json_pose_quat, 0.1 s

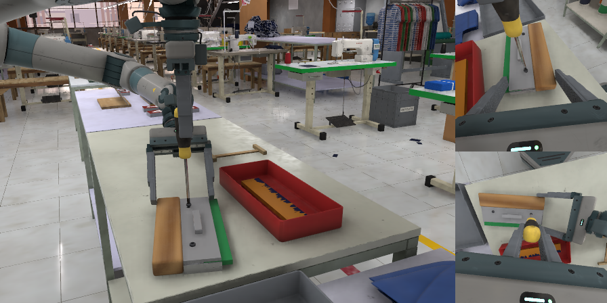R 553 -232 191, 0 0 -100, 28 96 0, 31. L 545 -199 36, -15 -75 -64, -98 20 0, 111. Base. Camera 384 -969 389, 31 90 -31, 94 -33 -2
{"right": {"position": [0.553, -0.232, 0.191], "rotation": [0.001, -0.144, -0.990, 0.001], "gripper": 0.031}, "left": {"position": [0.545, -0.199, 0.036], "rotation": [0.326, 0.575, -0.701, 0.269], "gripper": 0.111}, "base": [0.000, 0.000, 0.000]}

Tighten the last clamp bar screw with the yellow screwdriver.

{"right": {"position": [0.553, -0.234, 0.189], "rotation": [0.000, -0.458, -0.889, 0.001], "gripper": 0.000}, "left": {"rotation": [0.326, 0.576, -0.700, 0.269], "gripper": 0.107}}
